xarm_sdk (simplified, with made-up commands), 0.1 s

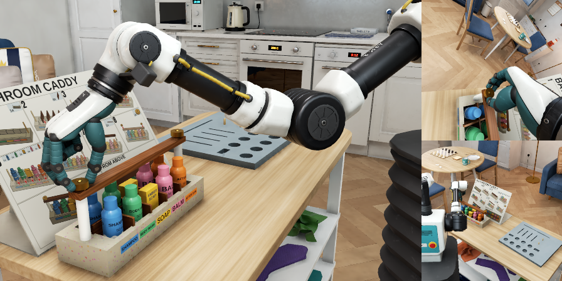R 703 -162 156, 0 1 -100, 97 24 0, 17, tips 10 31 124, 25 63 125, 6 63 125, -10 42 56, -22 42 51. Base. Camera 655 492 429, -23 -92 -32, -97 24 -1
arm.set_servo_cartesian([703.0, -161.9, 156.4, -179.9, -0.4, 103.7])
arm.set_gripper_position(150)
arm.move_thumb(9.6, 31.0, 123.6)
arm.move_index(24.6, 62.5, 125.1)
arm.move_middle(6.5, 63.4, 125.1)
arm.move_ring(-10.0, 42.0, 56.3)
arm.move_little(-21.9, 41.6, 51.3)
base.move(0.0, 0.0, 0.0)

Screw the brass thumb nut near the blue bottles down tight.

arm.set_servo_cartesian([703.1, -161.4, 157.8, -180.2, -0.1, 96.8])
arm.set_gripper_position(14)
arm.move_thumb(20.9, 60.8, 111.7)
arm.move_index(21.8, 48.5, 120.3)
arm.move_middle(5.5, 48.7, 118.4)
arm.move_ring(-10.0, 43.0, 55.8)
arm.move_little(-21.3, 40.8, 51.8)
base.move(0.0, -0.1, 0.0)
